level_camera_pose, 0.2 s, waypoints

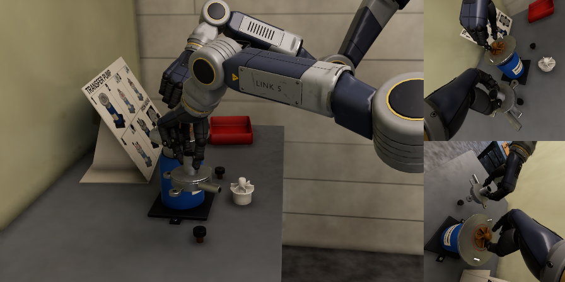R -80 307 941, -32 94 9, -26 0 -96, 17, tips 15 24 125, 15 67 126, 6 44 74, -10 40 66, -21 39 60. L -49 345 780, 0 100 0, 59 0 -81, 19, tips 15 -28 124, 23 -63 125, 6 -63 125, -10 -43 55, -22 -42 50. Base. Camera 538, -1 37 93, 100 2 0
R480577485468594509474500404017t500500500i500500500m500500500r500500500l500500500 L488586445500600500559500419019t500500500i500500500m500500500r500500500l500500500 B500500500

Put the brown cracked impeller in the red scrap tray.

R480579485467594509474500404009t500505500i501493500 L488586445500600500559500419005t503476492i498512496m500509496
